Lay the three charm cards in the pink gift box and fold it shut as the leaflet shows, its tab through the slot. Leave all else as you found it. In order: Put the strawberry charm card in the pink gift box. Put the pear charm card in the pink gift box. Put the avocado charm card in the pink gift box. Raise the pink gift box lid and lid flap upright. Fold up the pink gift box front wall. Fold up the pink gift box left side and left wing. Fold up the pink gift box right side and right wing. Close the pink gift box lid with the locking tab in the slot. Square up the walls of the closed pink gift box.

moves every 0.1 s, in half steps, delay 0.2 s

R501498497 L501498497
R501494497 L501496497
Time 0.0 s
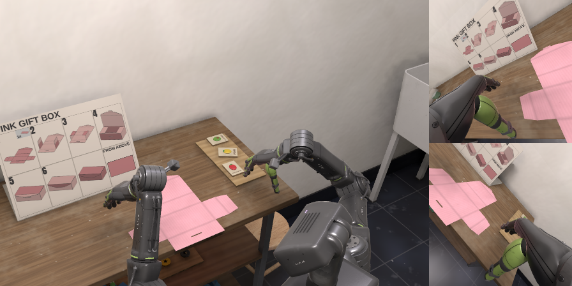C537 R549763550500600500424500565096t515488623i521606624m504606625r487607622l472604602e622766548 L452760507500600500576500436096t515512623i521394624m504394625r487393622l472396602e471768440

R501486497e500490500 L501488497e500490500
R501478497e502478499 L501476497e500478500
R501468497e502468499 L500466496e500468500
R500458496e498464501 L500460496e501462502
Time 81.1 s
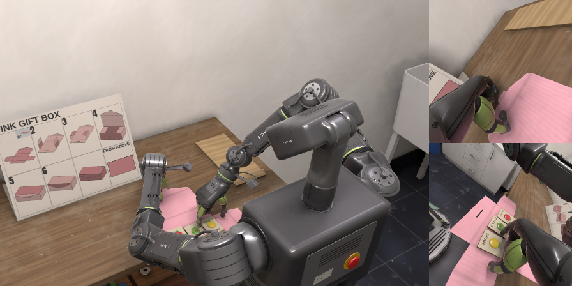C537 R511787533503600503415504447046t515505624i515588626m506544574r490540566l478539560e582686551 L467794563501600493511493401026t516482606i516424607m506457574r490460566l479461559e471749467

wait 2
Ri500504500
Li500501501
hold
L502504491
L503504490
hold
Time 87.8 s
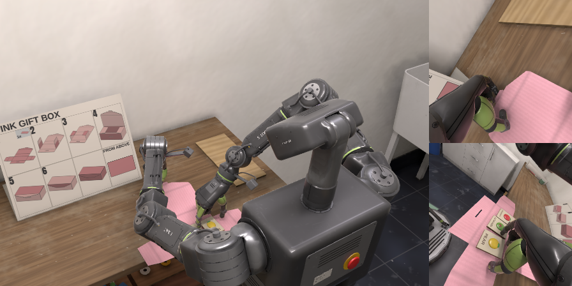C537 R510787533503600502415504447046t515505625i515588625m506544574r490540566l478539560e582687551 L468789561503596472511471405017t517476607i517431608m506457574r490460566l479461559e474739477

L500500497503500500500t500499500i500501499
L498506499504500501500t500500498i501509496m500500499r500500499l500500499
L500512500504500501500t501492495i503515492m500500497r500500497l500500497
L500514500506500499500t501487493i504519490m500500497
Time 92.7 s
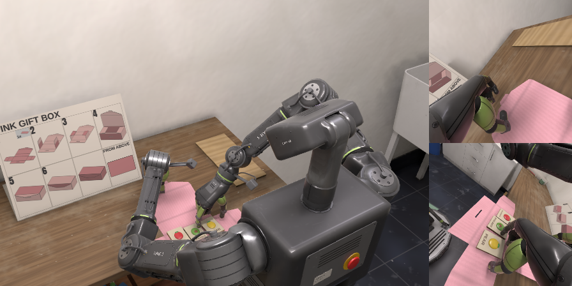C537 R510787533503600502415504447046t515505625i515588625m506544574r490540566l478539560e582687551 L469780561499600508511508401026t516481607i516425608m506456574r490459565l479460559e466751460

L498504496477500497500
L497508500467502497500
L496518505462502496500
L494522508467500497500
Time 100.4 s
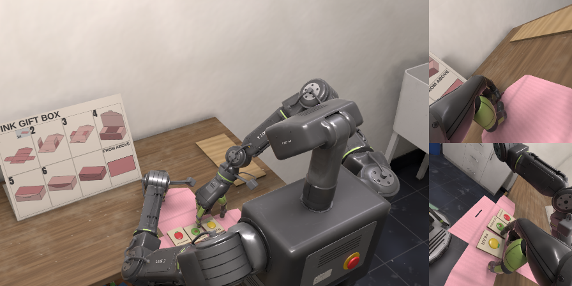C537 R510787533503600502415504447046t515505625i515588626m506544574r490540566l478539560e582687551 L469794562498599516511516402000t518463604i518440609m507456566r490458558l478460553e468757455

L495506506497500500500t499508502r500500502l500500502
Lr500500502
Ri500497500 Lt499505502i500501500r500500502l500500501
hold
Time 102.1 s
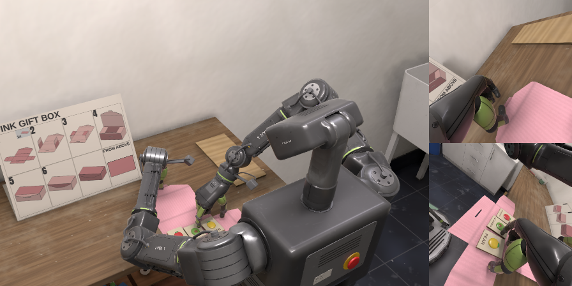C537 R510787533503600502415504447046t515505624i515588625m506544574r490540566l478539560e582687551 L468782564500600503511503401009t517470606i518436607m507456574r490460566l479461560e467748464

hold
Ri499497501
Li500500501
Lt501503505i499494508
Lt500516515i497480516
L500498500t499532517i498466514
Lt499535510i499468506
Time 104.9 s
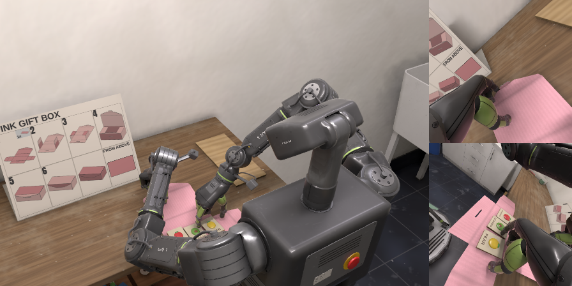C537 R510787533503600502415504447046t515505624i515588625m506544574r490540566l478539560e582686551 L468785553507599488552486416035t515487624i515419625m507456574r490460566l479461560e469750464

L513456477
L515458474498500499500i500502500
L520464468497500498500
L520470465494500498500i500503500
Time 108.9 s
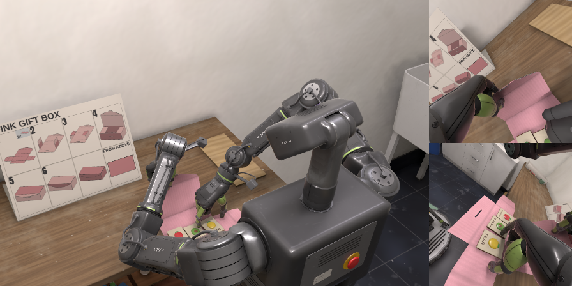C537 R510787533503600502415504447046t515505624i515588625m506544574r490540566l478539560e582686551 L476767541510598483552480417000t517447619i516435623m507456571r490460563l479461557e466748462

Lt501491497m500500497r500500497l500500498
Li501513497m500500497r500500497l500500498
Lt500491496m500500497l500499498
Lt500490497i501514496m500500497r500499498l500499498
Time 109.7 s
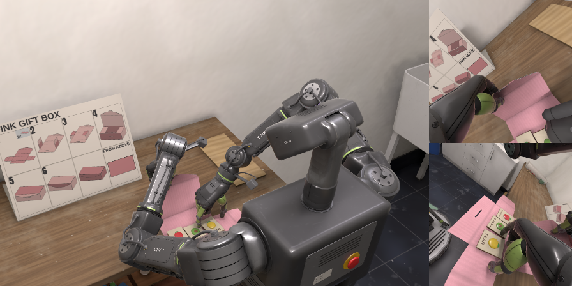C537 R510787533503600502415504447046t515505624i515588626m506544574r490540566l478539560e582686551 L476767541510598483552480417000t516445621i515434624m507455564r491459557l479459552e466748462

L507478485505500504500
L510472480506500502500t501488494i502516495r500498499
L511470476506500502500
L513472474506500505500
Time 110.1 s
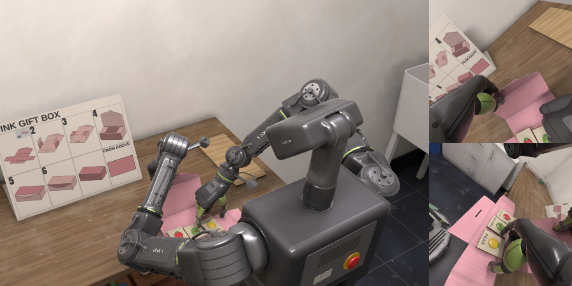C537 R510787533503600502415504447046t515505625i515588625m506544574r490540566l478539560e582687551 L477764539508599486552483416000t517445621i516434624m507454564r490458556l478458551e465749462

Ri499497500 L513474474506500505500
L514476473505500504500
L515480471506500502500
L514482473506500502500e490500490
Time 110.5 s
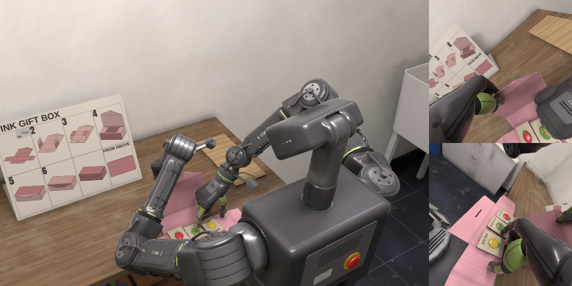C537 R510787533503600502415504447046t515505625i515589625m506544574r490540566l478539560e582687551 L480759534505599491552489415000t517446621i515434624m507454564r490457556l478458551e464749459

L512484479505500504500e486492492
Ri500496501 L508488486t500486494e488490496
L502492494
L500492497
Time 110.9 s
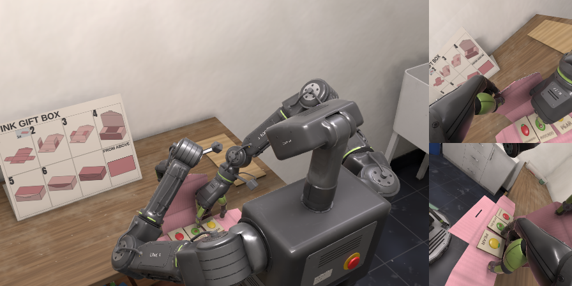C537 R510787533503600502415504447046t515505625i514589625m506544574r490540566l478539560e582687551 L483756529503600495552494415000t517446622i516434624m507454564r490457556l478458551e462750457

Lt501484492i503517495
Ri501496500
hold
hold
L498496503t500489495i501511497
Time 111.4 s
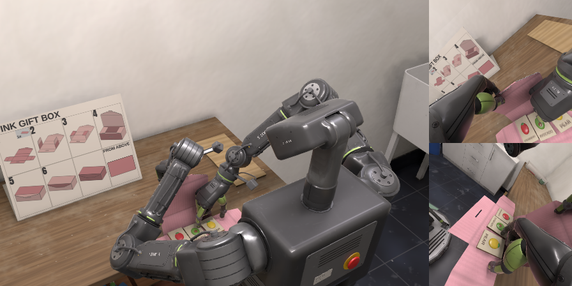C537 R510787533503600502415504447046t515505625i515588625m506544574r490540566l478539560e582687551 L483755528503600494552494415000t517446622i517435625m507454564r490457556l478458551e461749457

Ri500496501l501500500 L496494505t500497499i500503499
L493482505t500502500i500499500e488482506
L489470501502500501500t500503499i500496500e483476505
L483464492504504501500t499510500i500493500m500500501r500501501l500500501e482482494
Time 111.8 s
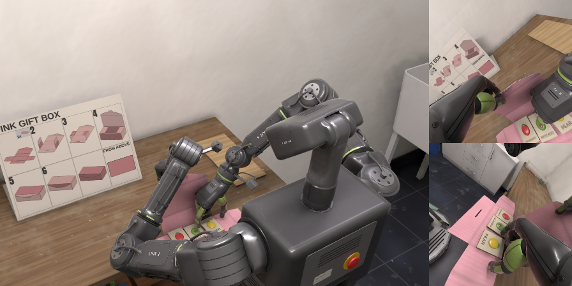C537 R510787533503600502415504447046t515505625i515588625m506544574r490540566l479539560e582686551 L483755529503600494552494415000t517448623i516434625m507454564r490457556l478458551e461748457

L479468478510512503500t498533501i500479500m500501505r500502504l500502504e475492473
L470490461519528508500t498542502i499467499m500500506l500501503
L463516446528542509500t499533501i499479500m500500506r500501506l501502505
L471534437534542509500t499518500i499496500m500501505l500500503
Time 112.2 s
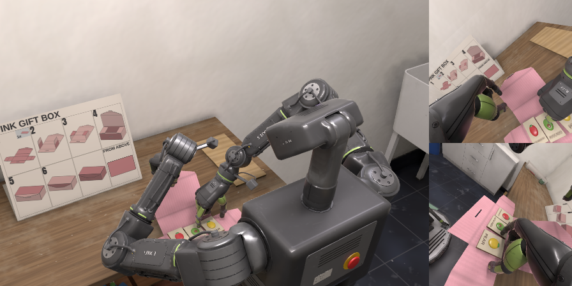C537 R510787533503600502415504447046t515505625i515588625m506544574r490540566l479539560e582686551 L478748527500600501546500411017t516468624i516417626m507455567r490459558l478460553e457744455

L489546433535538510500i500508500m500501504r500501504l500500503
L516560434535532507500i500509500m500501503r500501503l500500502
L538570438533526503500r500500502
L550570440532520502500r500500502l501500501
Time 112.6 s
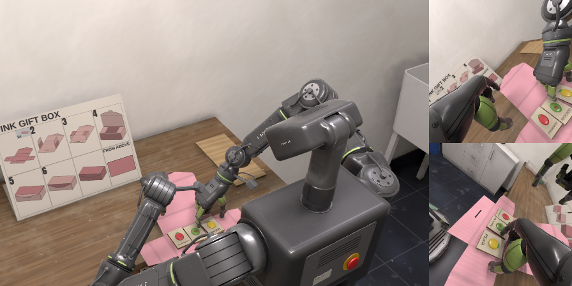C537 R510787533503600503415504447045t515505625i515587626m506544574r490540566l479539560e582687551 L474757514496597526516526405047t515494624i515408625m507456573r490460564l478460557e450751422

L554564441532516502500r500500501l501500501
L561554441529510502500
Ri500498500 L570546443527502501500
L567538446523498500500
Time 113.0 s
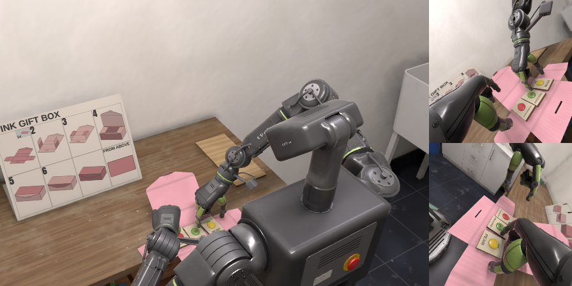C537 R510787533503600502415504447045t515505625i515587626m506544574r490540566l479539560e582687551 L485771501499587548501549413046t515495624i515412625m507456574r490460566l479460559e458752389

L557530453518496499500
L540520468513496500500
L518512486
Ri501497501
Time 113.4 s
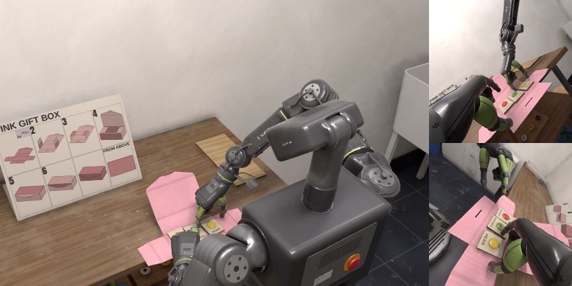C537 R510787533503600503415504448046t515505625i514588625m506544574r490540566l479539560e582687551 L498778491499578563502563422046t515495624i515412625m507456574r490460566l479460559e483758369

R504516501 L500500503
hold
hold
R507514501
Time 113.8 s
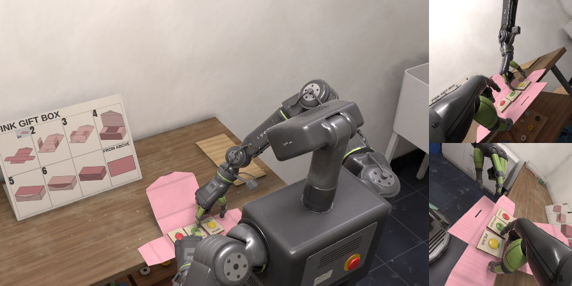C537 R510787533503600503415504448046t515505625i515588625m506544574r490540566l479539560e582687551 L500779490498577563502564423046t515495624i515412625m507456574r490460566l479460559e489758366

L499500504
hold
L500498503
L502498501
hold
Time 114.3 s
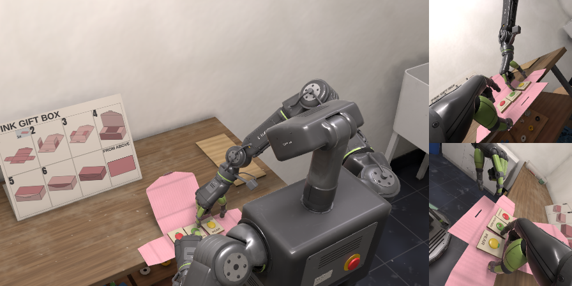C537 R510787533503600503415504448046t515505625i515588626m506544574r490540566l479539560e582687551 L499779490498577563503563423046t515495624i515412625m507456574r490460566l479460559e488759367

Ri501497500 L502502501
L508518506502496501500
L514538511502490501500
L512548520502488501500
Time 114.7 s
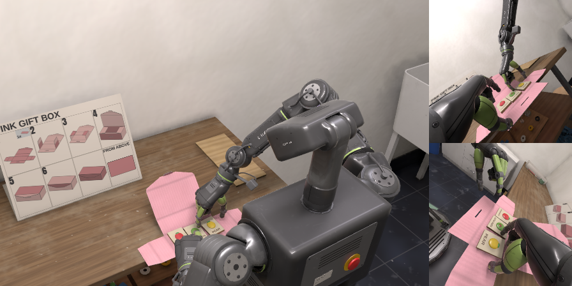C537 R510787533503600503415504448046t515505625i515588625m506544574r490540566l479539560e582687551 L500780491498577564503564423046t515495624i515412625m507456574r490460566l479460559e488759367

L505546527502490501500
R506514499i501497501 L495530532500494500500
L488512531
R506516499 L491494521
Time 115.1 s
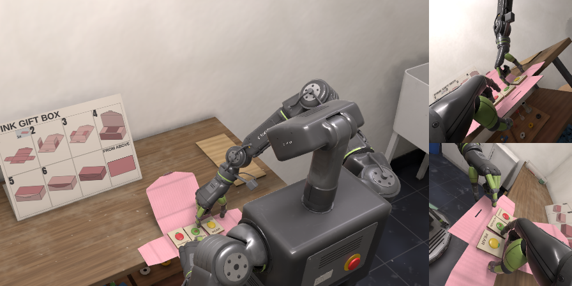C537 R510787533503600503415504448046t515505625i515589625m506544574r490540566l479539560e582687551 L501789494493576564508565424046t515495624i515412625m507456574r490460566l479460559e502766370

R506516499 L497480508
L499468502498498499500
R506514499 L498462503497494500500
Ri500497501 L495460509494492501500
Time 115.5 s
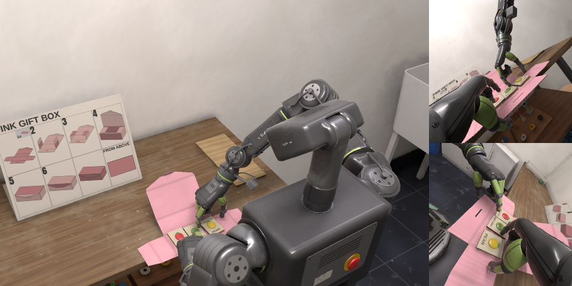C537 R510787533503600503415504448046t515505625i515588625m506544574r490540566l479539560e582687551 L499788499492577564509564424047t515496624i515412625m507456574r490460566l479460559e500769374

L493460515493490499500t500498500
L487464520491488498500t500497500
L484470523491488498500
L483476528492490497500t500495500
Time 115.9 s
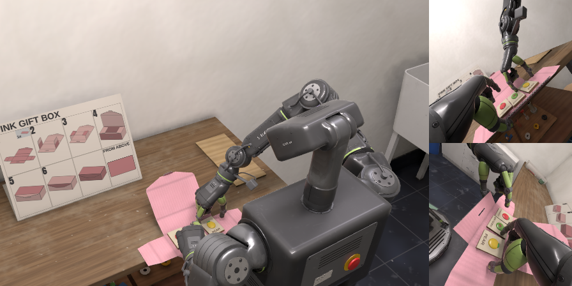C537 R510787533503600503415504448046t515505625i515588626m506544574r490540566l479539560e582687551 L498780501488579560515561422048t515497624i515412625m507456574r490460566l479460559e500771378

L482482529492490497500t499494500
Ri500498500 L480488532493488499500
L479496534493488499500t499494501
L480502532491490498500t499493501
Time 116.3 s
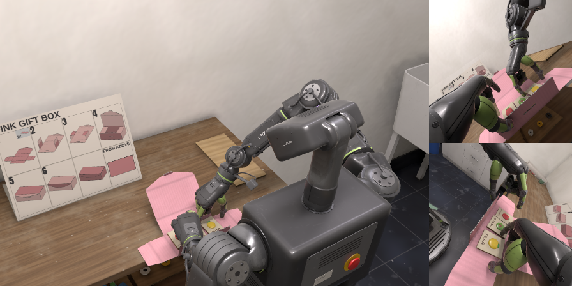C537 R510787533503600503415504448046t515505625i515588626m506544574r490540566l479539560e582687551 L494776506486583554522556420048t516497624i515412625m507456574r490460566l479460559e499776389

L480508532492490497500e497510549
L481516531494490498500
Ri501497500 L482520526494490498500t499495500
L488518519494492498500
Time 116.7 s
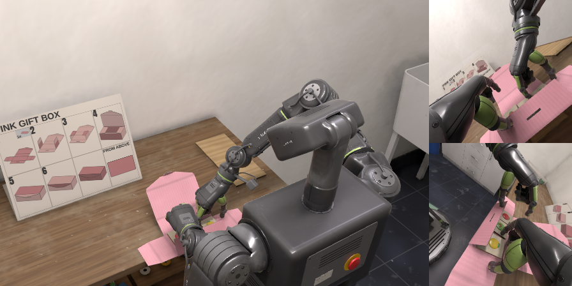C537 R510787533503600503415504448046t515505625i515588625m506544574r490540566l479539560e582687551 L489777514482586548530551419045t515494625i515412625m507456574r490460566l479460559e500780401

L491514511496494499500
R506514499 L494514508
hold
R504516501 Lt501495500
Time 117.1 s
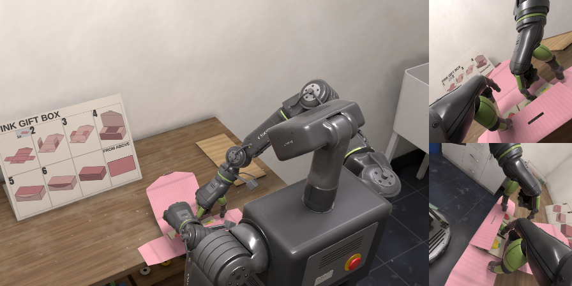C537 R510787533503600503415504448046t515505625i515589625m506544574r490540566l479539560e581687551 L487779516481588543536547419046t514495624i515412625m507456574r490460566l479460559e501781407

L495512503
L498502499503504502500
Ri501496501 L502490494506506502500
L508472486510508503500
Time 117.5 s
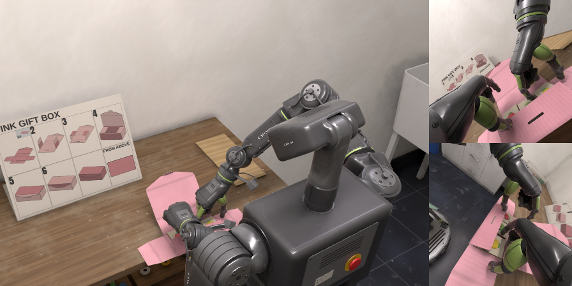C537 R510787533503600503415504448046t515505624i515589625m506544574r490540566l479539560e582687551 L487779516481589542536546419045t514494624i515412625m507456574r490460566l479460559e501781408

L514462478509510505500
R507516498i500496501 L514462478508510503500t501499500
L511468483504508501500t501500500
R506514499 L507482491503504500500t500503500
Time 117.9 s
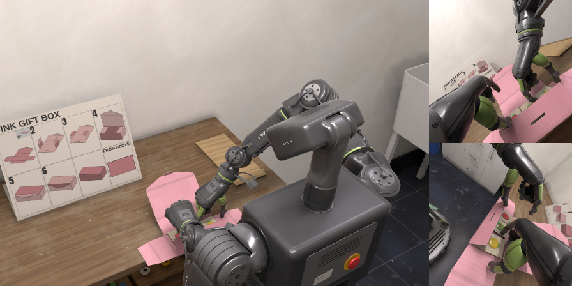C537 R510787533503600502415504448046t515505625i515588625m506544574r490540566l479539560e582687551 L489773513482586548529552419042t515491624i515412625m507456574r490460566l479460559e499780404

Lt499504500
hold
hold
hold
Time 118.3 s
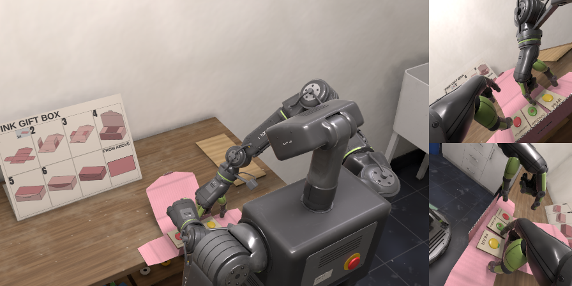C537 R510787533503600502415504448046t515505625i515588626m506544574r490540566l479539560e582687551 L491770512483585550527553420045t515494624i515412625m507456574r490460566l479460559e498780402

hold
hold
Ri500496500 L500498497
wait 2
L500500500
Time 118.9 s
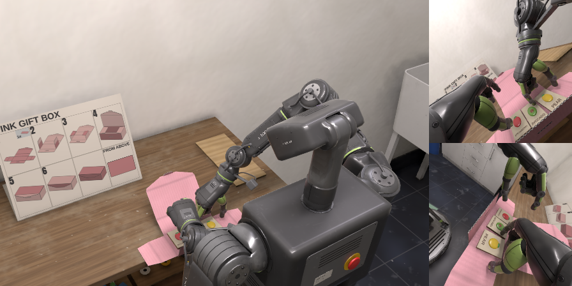C537 R510787533503600502415504448046t515505625i515588626m506544574r490540566l479539560e582687551 L491770512483585550527553420045t515494624i515412625m507456574r490460566l479460559e498780402

hold
L496498492499506502500t500490500i500511500
L487496475497520500500t500488500i500512500
L476494459496534499500t500489500i500510500
L472494445494544501500i500506499r500500499
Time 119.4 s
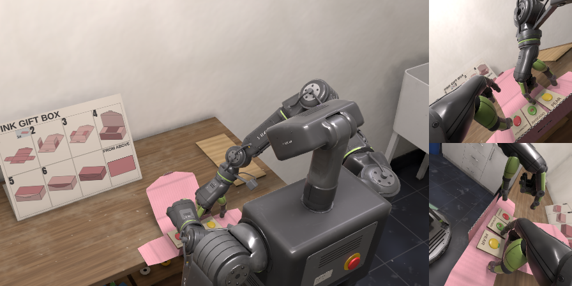C537 R510787533503600502415504448046t515505625i515588625m506544574r490540566l479539560e582687551 L490770511484585550525553419042t515492624i515415625m507456574r490460566l479460559e496779401

L469494443493548499500t500501500i500502500r500499500e368378415
L469494448493548499500t500496499i500507499e387364430
L474498462494546501500t500499500i500499501r500500501e402360456
Ri500497501 L480504480496538499500i500498500e419374487
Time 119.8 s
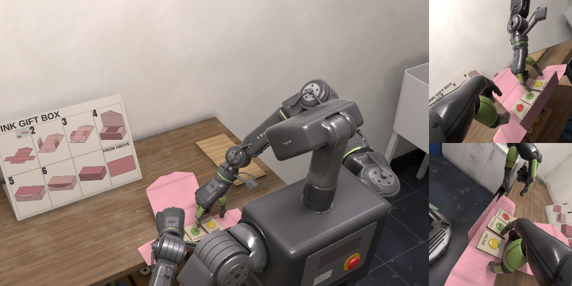C537 R510787533503600503415504448045t515505625i515587625m506544574r490540566l479539560e582687551 L485769499499587549499549413026t515482625i515426625m507456574r490460566l479460559e469760384

L482510494497530500500
L480514497496526502500
L474516495496526502500e476464514
Ri501497501 L474516495496530502500e499512512
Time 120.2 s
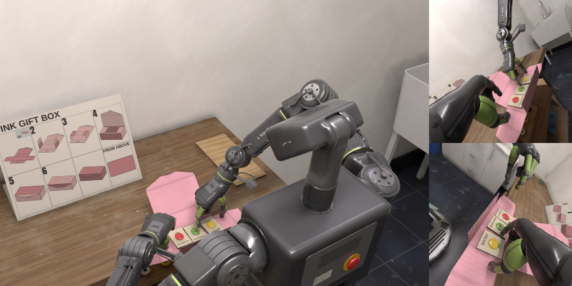C537 R510787533503600503415504448045t515505625i515587625m506544574r490540566l479539560e582687551 L480770493512589544473546415025t515481624i515425625m507456574r490460567l479460559e451733379

L477516494496534502500e506538518
L474518495496542502500e507548531
Ri500498500 L468522495495548503500e503554545
L468526495495548503500
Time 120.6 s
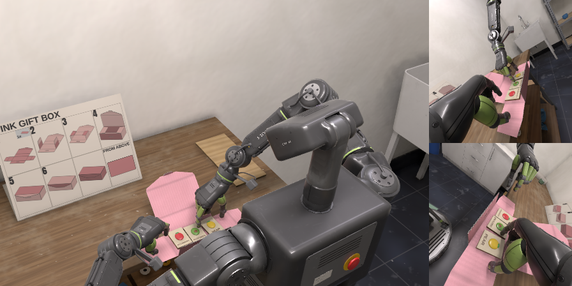C537 R510787533503600503415504448045t515505625i515587626m506544574r490540566l479539560e582687551 L475773492518591538457542420026t515481624i515425625m507456574r490460567l479460559e449732383

L471530495493544502500
L484538498495530503500
L500548500
R508514499i500499500 L507548501
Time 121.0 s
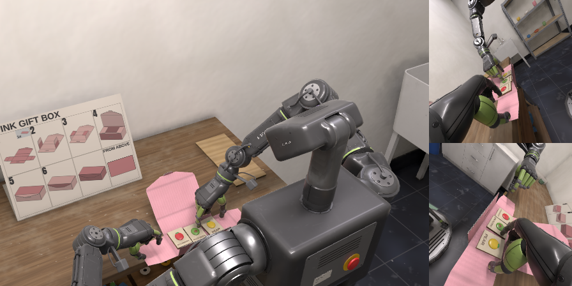C537 R510787533503600502415504448045t515505625i515587626m506544574r490540566l479539560e582687551 L467780490529592525429539441026t515481624i515425625m507456574r490460567l479460559e449742394

L509538502498500503500
L511526506
L515514510499500502500
L517502511495500506500
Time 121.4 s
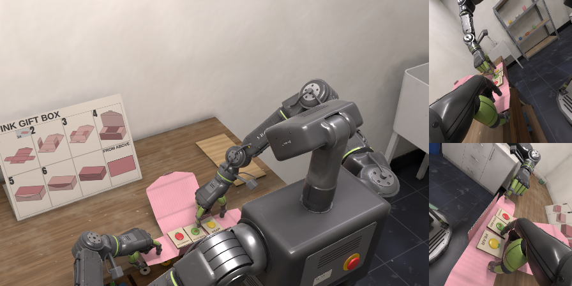C537 R510787533503600503415504448046t515505625i515588625m506544574r490540566l479539560e582687551 L467790490529593522425537444026t515481624i515425625m507456574r490460567l479460559e451747397

L517494511490500515500
L518490509482500526500
L518488509474500533500
L518488509472500536500i500499501
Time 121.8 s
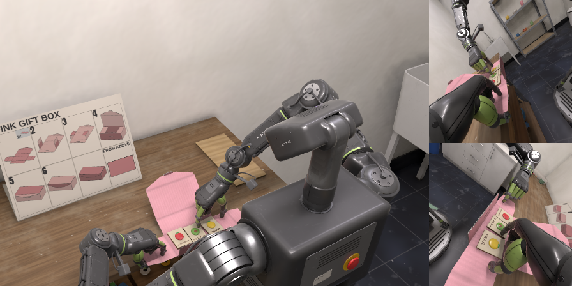C537 R510787533503600503415504448046t515505624i515588625m506544574r490540566l479539560e582687551 L470791492524595518423530443026t515482625i515425625m507456574r490460567l479460559e450748400

L520488510473500537500
L521488512476500534500t501496500i500499501r500500499
L520490510479500530500t501491499i500503500m500500498r500500498l500500499
L515494507485500519500t500492499m500500497r500500497l500500497
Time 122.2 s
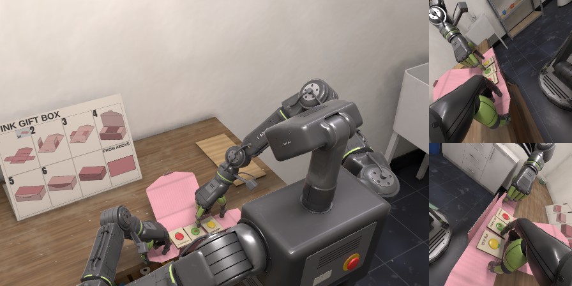C537 R510787533503600503415504448046t515505624i515588625m506544574r490540566l479539560e582687551 L472789493498600499420497440027t515485625i515428625m507456574r490460567l479460559e446744409

L508498503494500508500t500493499m500500497r500500497
L503498500t500501500i500495500m500500502r500500501l500500501
Ri500498501 Lm500500502
Lt500503500i499494500m499500502
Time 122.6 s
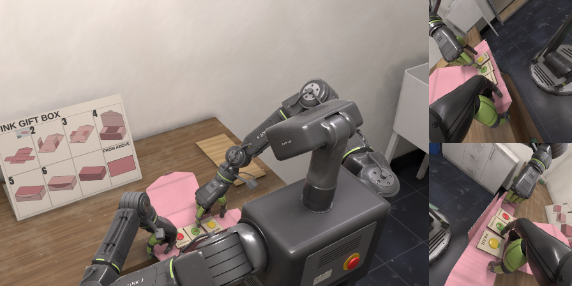C537 R510787533503600502415504448046t515505625i515588625m506544574r490540566l479539560e582687551 L474788495483598488422479441021t515479624i515430625m507456571r490460564l479460557e446745417

L502500501i499495500m500500501
L502500501t500501500m500500501l500501501
hold
hold
